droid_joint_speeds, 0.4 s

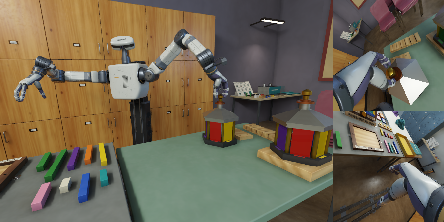R joints 94 57 -80 104 69 -77 47, 601 -271 283, 0 0 -100, 100 0 0, 96, tips 15 -12 123, 21 106 124, 4 106 125, -13 107 122, -28 104 102. L joints -5 132 -40 87 108 -76 123, 261 728 260, 0 0 -100, 79 -61 0, 43, tips 15 -18 124, 23 -76 125, 6 -76 125, -10 -41 64, -21 -39 59. Torso joints 649. Base. Camera 1164 759 368, -91 -35 -21, -35 94 -4

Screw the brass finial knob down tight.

[0.00, 0.00, 0.00, 0.00, 0.00, 0.00, 0.00, 0.00, 0.000, 0.000, 0.000, 0.000, 0.000, 0.000, 0.000, 0.000, 0.000, 0.000, 0.000, 0.000, 0.000, 0.000, 0.000, 0.04, 0.05, 0.00, -0.02, 0.03, -0.06, -0.06, 0.55, 0.000, 0.000, 0.000, 0.000, 0.000, 0.000, 0.000, 0.000, 0.000, 0.000, 0.002, 0.004, 0.000, 0.000, 0.000, 0.000, 0.000, 0.000, 0.000]
